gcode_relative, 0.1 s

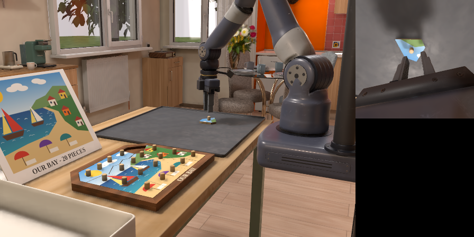R 447 -173 64, 0 1 -100, -70 71 1, 30. Base. Camera -79 1138 376, 44 -87 -24, -89 -45 0

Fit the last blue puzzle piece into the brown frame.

G91 G1 X-0.2 Y-1.8 Z-5.2
